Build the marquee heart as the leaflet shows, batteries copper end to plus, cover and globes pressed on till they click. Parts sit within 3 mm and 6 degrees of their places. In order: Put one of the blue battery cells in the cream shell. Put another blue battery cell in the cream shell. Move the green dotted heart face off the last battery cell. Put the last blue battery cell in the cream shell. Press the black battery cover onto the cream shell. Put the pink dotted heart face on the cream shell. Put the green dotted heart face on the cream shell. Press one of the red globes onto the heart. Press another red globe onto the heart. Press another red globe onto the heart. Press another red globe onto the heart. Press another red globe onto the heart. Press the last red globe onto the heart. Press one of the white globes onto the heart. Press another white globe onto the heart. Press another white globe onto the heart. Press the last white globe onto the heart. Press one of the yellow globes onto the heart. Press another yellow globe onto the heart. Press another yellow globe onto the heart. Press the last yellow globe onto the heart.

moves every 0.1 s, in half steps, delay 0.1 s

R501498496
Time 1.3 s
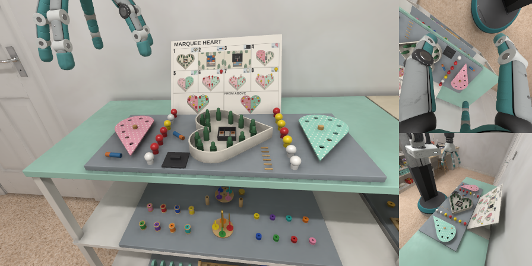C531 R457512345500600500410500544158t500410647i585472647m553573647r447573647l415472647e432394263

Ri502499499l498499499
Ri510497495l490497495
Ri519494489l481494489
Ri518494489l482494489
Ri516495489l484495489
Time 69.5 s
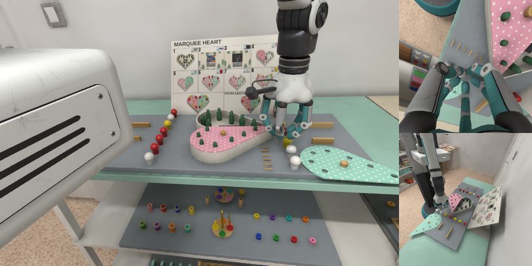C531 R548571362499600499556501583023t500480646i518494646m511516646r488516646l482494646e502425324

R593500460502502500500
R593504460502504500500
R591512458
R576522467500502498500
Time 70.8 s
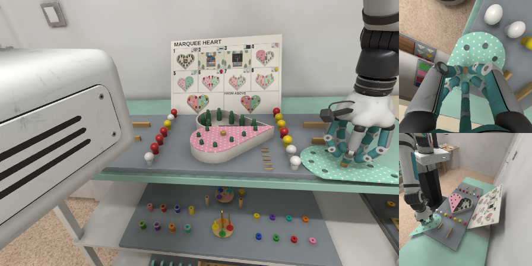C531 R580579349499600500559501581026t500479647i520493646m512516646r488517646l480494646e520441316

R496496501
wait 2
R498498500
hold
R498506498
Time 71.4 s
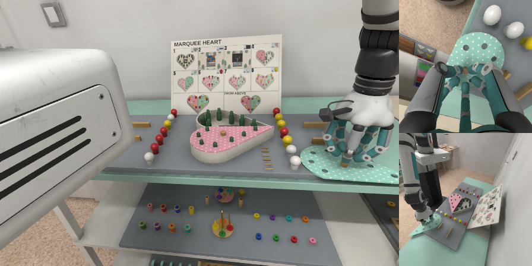C531 R579579350500600500559501581026t500479647i520493646m512516646r488517646l480494646e519441316

R500520498
R500528498
R498528498
R498520498
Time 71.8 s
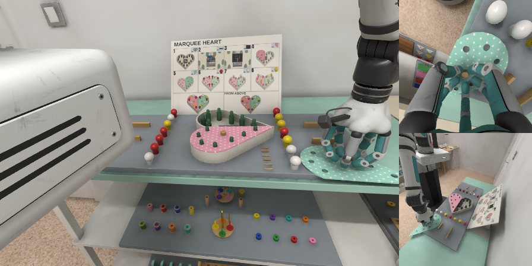C531 R579584350499600500559501581026t500479647i520493646m512516646r488517646l480494646e521444317

hold
hold
Rt500501500i499500500m500499500r501500500l501500500
Rt500505500i496501500m498497500r502497500l504501500
hold
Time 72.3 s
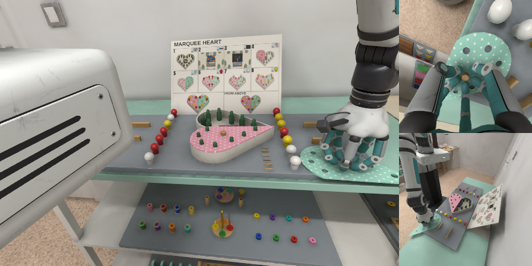C531 R579585350499600500559501581026t500479646i520493646m512516646r488517646l480494646e521446317

Rt500505500i496501500m497497500r502497500l504501500
Rt500505500i496502500m497497500r503497500l504501500
Rt500505500i496502500m497497500r503497500l504501500
Rt500503500i496502500m498496500r503497500l504501500
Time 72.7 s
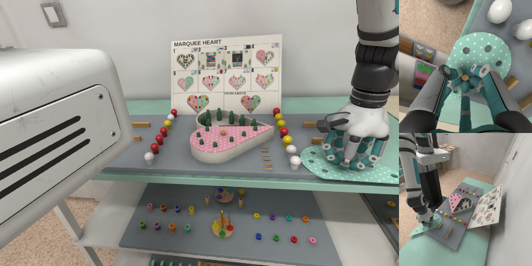C531 R579585349499600500559501581015t500485647i515495647m509513646r490513646l485495646e521446317

R500502500t500499500i500499500m498496500r502496500l505501500
Rt500502499i498500499m499498499r500499499l502500499
Rt500506497i494502497m496496497r503496497l505502497
Rt500510495i489505494m493493494r505493495l509505494
Ri489504494m493492494r505493495l510504494
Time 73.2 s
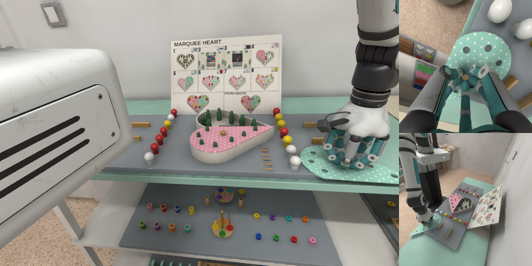C531 R580585350500600500559501581012t500485647i515495647m509511647r492511646l487495647e521446317

R498502500
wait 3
R496476501
R493448505
R476426518
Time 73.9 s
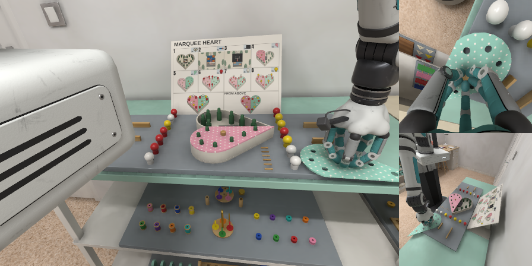C531 R579582350499600500559501581011t500487646i513496646m507511646r492511646l487496646e521445317

R454422533
R434438548500498500500
R422462558
R416482563500498500500
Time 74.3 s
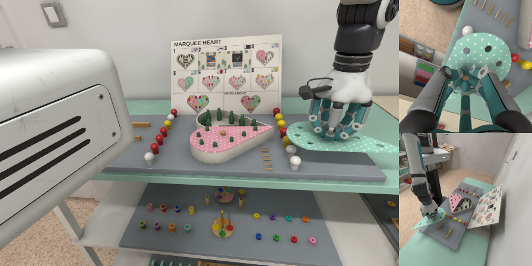C531 R571569356500600500558500581011t500487646i513496646m507511646r492511646l487496646e513432318

R417492565
R417496565500496500500
R416498563
R416498563502498502500
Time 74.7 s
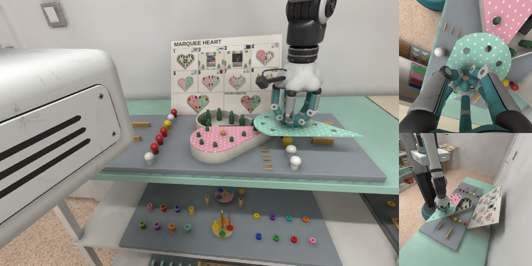C531 R553567371500600499557500582011t500487646i513496646m507511646r492511646l487496646e503428326

R416498563502498502500
R417498565
R417498565500498500500
R417500565500496500500
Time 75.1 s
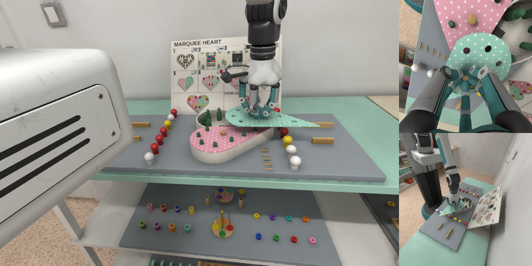C531 R533567387500600500555500583011t500487646i513496646m507511646r492511646l487496646e494426333

R418500563
R427502555502498502500
R440504545502498502500
R462512528i490502494m495491494r505494496l510502494
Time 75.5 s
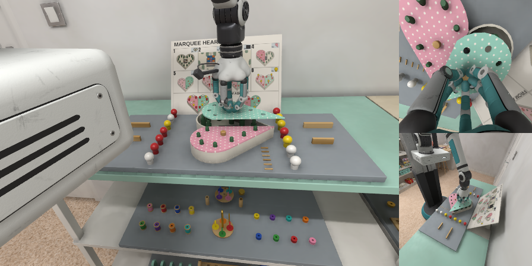C531 R518568399500600500554500584011t500487646i513496646m507511646r492511646l487496646e485428340

R482514513
R496510503
R500502498
hold
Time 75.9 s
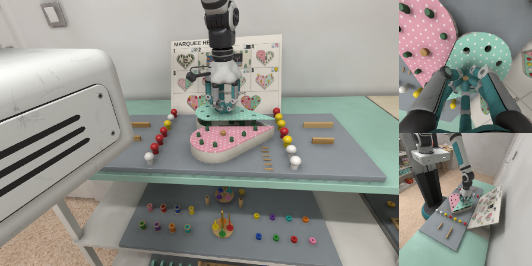C531 R513571403500600500553500584011t500487646i513496646m508511646r492511646l488496646e483430344

hold
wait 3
R503498495
hold
hold
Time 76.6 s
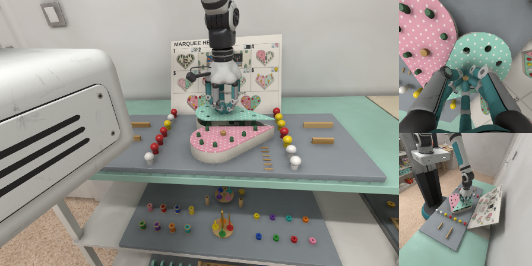C531 R513571403500600500553500585011t500487646i513496646m508511646r492511646l488496646e483430343

hold
R500508498498500500500
R500516498496500503500
R500520498
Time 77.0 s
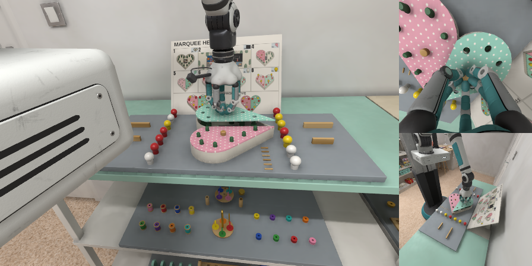C531 R513572403500600499553501585011t500487646i513496646m508511646r492511646l488496646e483431344

R502516500
R502516498
R500512498
R500506498
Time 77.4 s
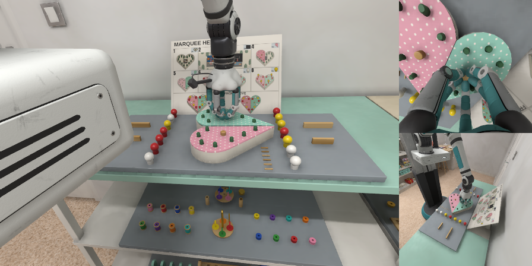C531 R513576403499600498553502585011t500487646i513496646m508511646r492511646l488496646e484434346

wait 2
Rt500504498i495501497m497496497r502497498l505501497
Rt500500501i499500500m500499500r500499500l501500500
Rt500499500i501500500m500501500r500501500l499500500
Rt500499500m501501500r500501500
Rt500498499i501500499r499501499l499500499
Rm501501500r499501500l499499500
Rt500494500i505498500m503504500r497504500l495498500
Rt500492500i506498500m505506500r496505500l493498500
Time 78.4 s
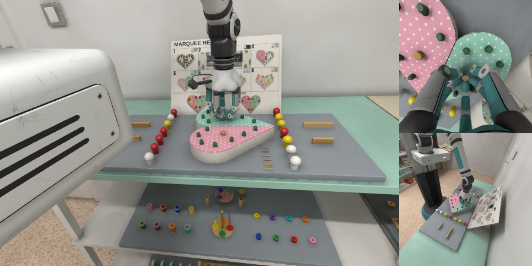C531 R513576403499600499553502585014t500485646i515495646m508512646r491512646l486495646e484435346

Rt500492501i505498501m505507501r496505501l492498501
Rt500494501i503499501m505506501r497504501l493498501
Rm504505501
Rt500499500i499500500m501501500r500501500l499500500
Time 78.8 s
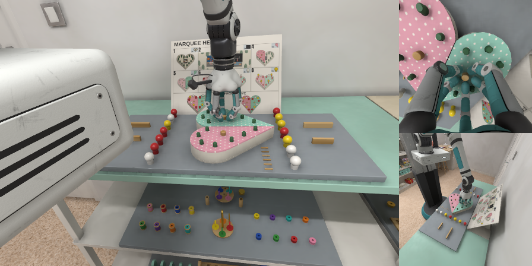C531 R513576403499600499553502585027t500478646i519494646m513517646r488517646l480493646e484435346

Rt500505498i495502498m496495498r503496498l506502498
Rt500508496i490503495m493490495r506492495l511504495
Rt500508497
Ri494502497m496494497r504495497l507502497
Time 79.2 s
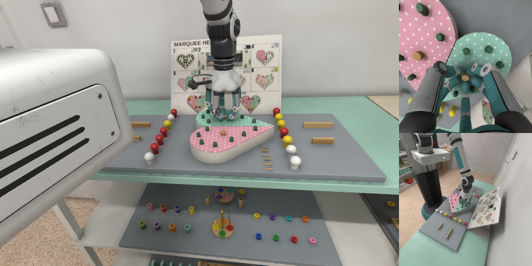C531 R513577403499600498553502585021t500481645i515495645m511515644r490514644l483494645e484435346

Ri497501498m498498499r502497499
hold
R499484496t500499500i498501499m499499500r501498499l502501499
R495464497t500497502i502500501m501502502r499502501l498500501
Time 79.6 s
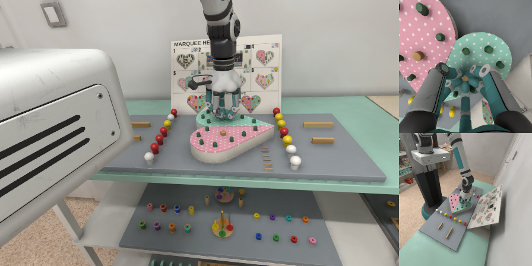C531 R513577403499600499553502585013t500485643i513495643m508511642r492511643l486495643e484435346

R473458496500498500500t500494503i507498503m504506504r496505503l494498503
R436470491500496500500t500494503i508498503m505507503r495507503l493498503
R409486489500494500500
R403494490502494500500m502503501
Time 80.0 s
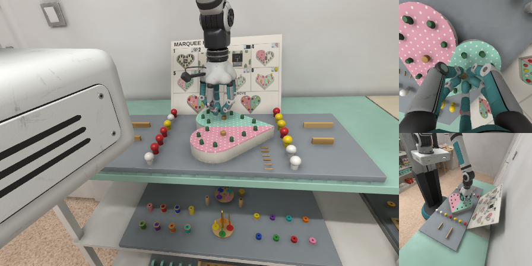C531 R506570402499600499552502585023t500480646i518494645m511515645r489515645l482494645e480428344

R403498488502494500500r499501501
R401498488500494500500
R401500488500494500500
R403504488502494500500
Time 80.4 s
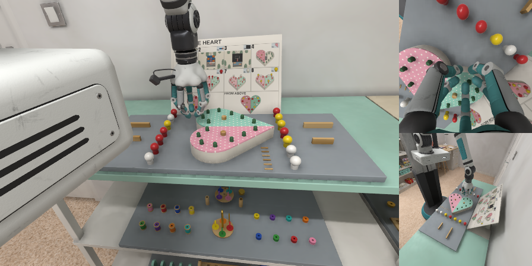C531 R485570400500600499548501588029t500478647i521493646m513518646r487518647l479493646e469423344

R413510489502494500500
R428516490
R452522493500498502500
R477522495500498502500
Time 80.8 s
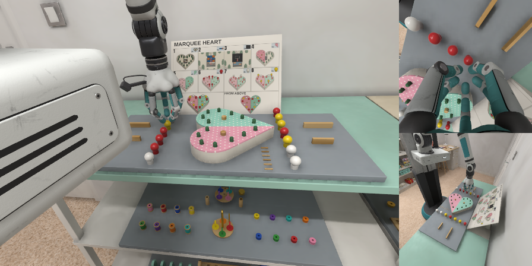C531 R466572398501600500545500589029t500478647i521493646m513518646r487518647l479493646e458422345

R493516497
hold
hold
R502498498
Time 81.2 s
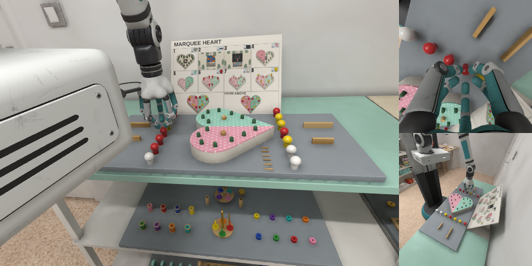C531 R463576398500600500544500590029t500478647i521493646m513518646r487518647l479493646e457425347

hold
R502508498
R500524498
R500532498
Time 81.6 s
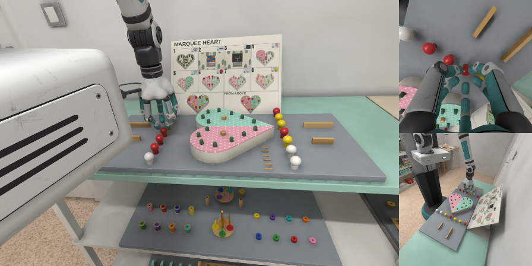C531 R463577398500600500544500590029t500478647i521493646m513518646r487518647l479493646e457425348

R501526496
R501514496t500504500i497501500m498497500r502497500l502501500
R502506498t500505500i496501500m497496500r503496500l504501500
R500502498t500505500i495501500r503496500
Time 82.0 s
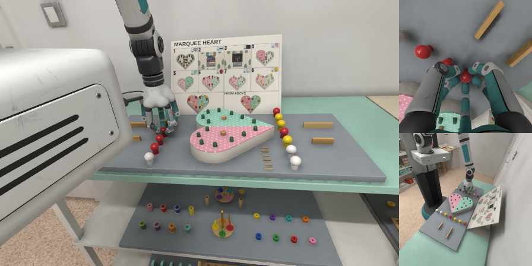C531 R463583398500600500544500590026t500480647i520494647m513517647r487517647l480494646e458429351

R500502498t500505500i495501500m497496500r504495500l504501500
R500502498t500501500i499500500m499499500r501498499l501500500
R502504498t500511494i485505491m490487491r510486490l515505492
Rt500521486i472509479m483476479r518475478l528509480
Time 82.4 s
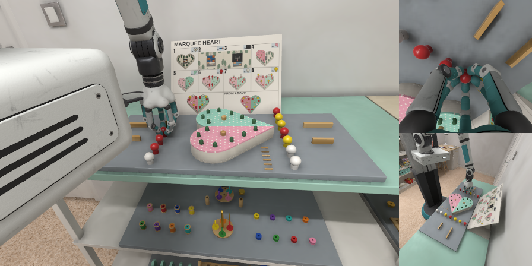C531 R463583398500600500544500590021t500482648i518494647m511515647r489515648l482494647e458430351

Rt500525482i468511474m480472474r521471473l532511474
R500498498t500525482i467511473m480471473r521471472l532512473
Rt500526481i467512472m479470471r522470470l533512472
Rr522469470
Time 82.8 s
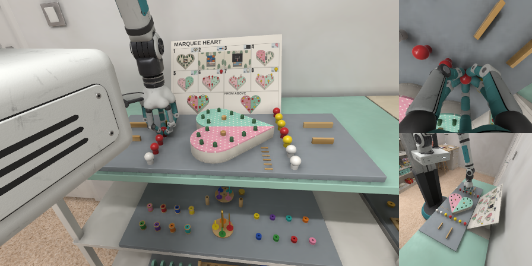C531 R463583398500600500544500590017t500484646i516495645m510514646r490514646l484495645e458430351

hold
Rr522469469
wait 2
R501472496
R505442495
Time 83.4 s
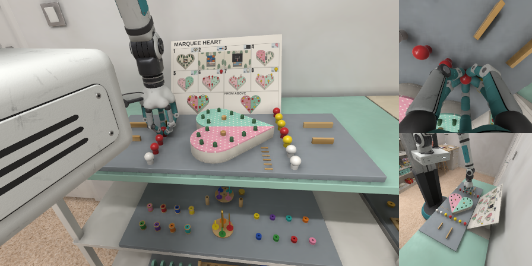C531 R463583398500600500544500590017t500485645i516495645m509514646r490514646l484495645e458430351

R521418491
R542414484
R567430478
R587454471m480469470r521468469l533513472
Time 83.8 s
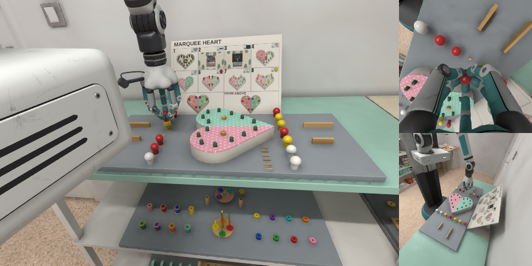C531 R469566396500600500544500590017t500485645i516495645m509514646r490514646l484495645e459419343

R598478465
R600492465
R590502466
R577506472
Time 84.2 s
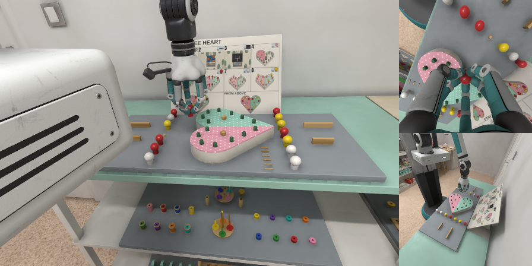C531 R490563389499600500544500590017t500485645i516495645m510514646r490514646l484495645e469415336

R550512482
R525516490
R507510495
hold
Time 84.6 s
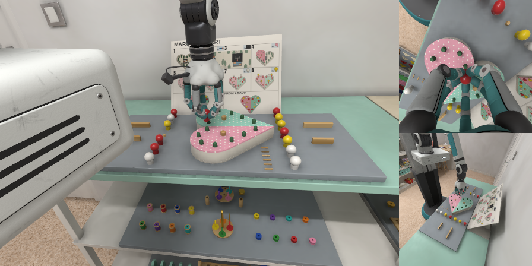C531 R499565386500600500544500590017t500485645i516495645m510514646r490514646l484495645e476417335

hold
hold
R500518498
R500534498
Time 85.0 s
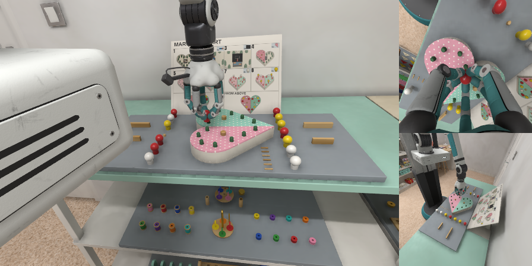C531 R499566386500600500544500590017t500485645i516495645m510514646r490514646l484495645e476417336

R500540498i467513473l532514472
R502534498
R501530496
R501526496
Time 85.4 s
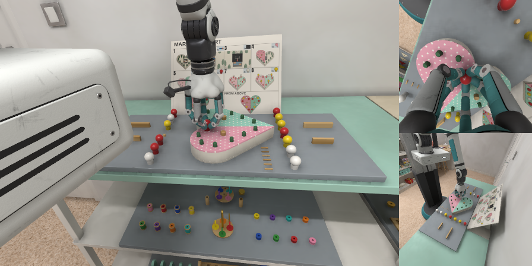C531 R499574386500600500544500590017t500485645i516495645m510514645r490514646l484495645e478422340

Ri466511472m479470471r522469470l533511472
hold
R500512498
R499500496
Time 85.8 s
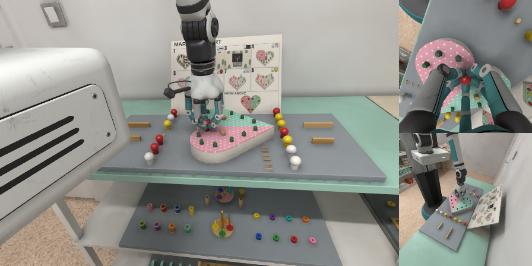C531 R499574386500600501544499590017t500485645i515495645m509514645r490514646l485495645e478423340

R501494496
R501490496
R502488498
hold
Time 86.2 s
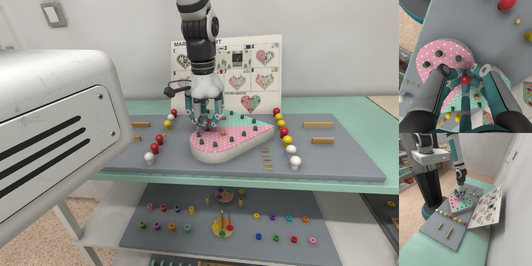C531 R499573386500600500544500590017t500484645i515495645m509514645r490514646l485495645e478422340

hold
R499494496
hold
hold
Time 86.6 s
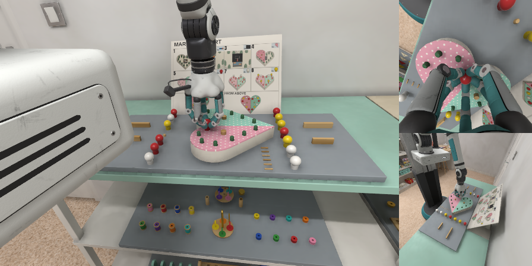C531 R499573386500600500544500590017t500484645i515495645m509514645r490514646l485495645e477422339

hold
hold
R500500498t500518489i476508483m485479483r516478482l524508484
R500504498t500504498i494502497m496494497r504494497l506502497
